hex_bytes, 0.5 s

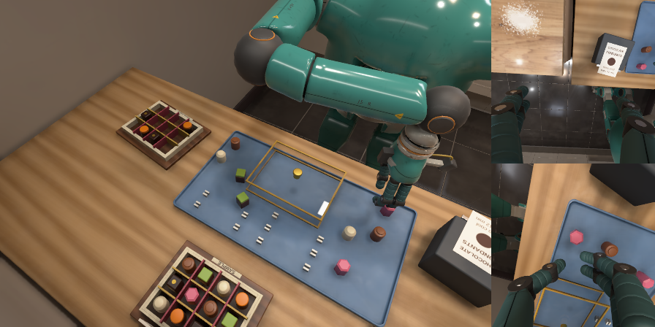R 288 539 329, -1 100 1, -16 0 -99, 21, tips 0 -20 146, 12 18 146, -12 18 147. L 602 319 189, 0 100 0, -85 0 52, 126, tips 0 75 145, 12 -74 147, -12 -74 147. Base. Camera 614, -1 80 60, 100 1 0

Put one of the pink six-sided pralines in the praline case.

9548428E6800800800D47800800800800800800800800800800800800800800800000800800800800800800800800800800800800
